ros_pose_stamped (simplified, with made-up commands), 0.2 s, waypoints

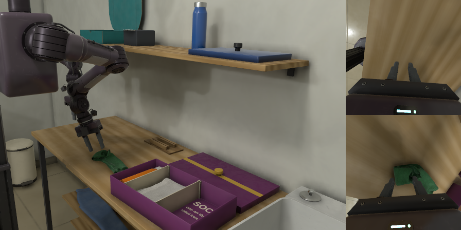R 328 36 53, 22 -25 -94, 62 -71 33, 50. L 370 333 120, 0 0 -100, 97 24 0, 26. Base. Camera -269 -1209 607, 62 73 -28, 77 -64 2
right_pose: {position: {x: 0.3280, y: 0.0362, z: 0.0534}, orientation: {x: 0.923, y: 0.347, z: 0.060, w: 0.156}}
right_gripper: {position: 0.0500}
left_pose: {position: {x: 0.3699, y: 0.3332, z: 0.1200}, orientation: {x: 0.615, y: 0.789, z: 0.000, w: 0.002}}
left_gripper: {position: 0.0262}
base: {forward: 0.0000, left: 0.0000, turn_left: 0.000}

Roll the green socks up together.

right_pose: {position: {x: 0.3280, y: 0.0361, z: 0.0333}, orientation: {x: 0.922, y: 0.346, z: 0.063, w: 0.161}}
left_pose: {position: {x: 0.3700, y: 0.3332, z: 0.1200}, orientation: {x: 0.615, y: 0.789, z: 0.000, w: 0.002}}
base: {forward: 0.0000, left: 0.0002, turn_left: 0.000}
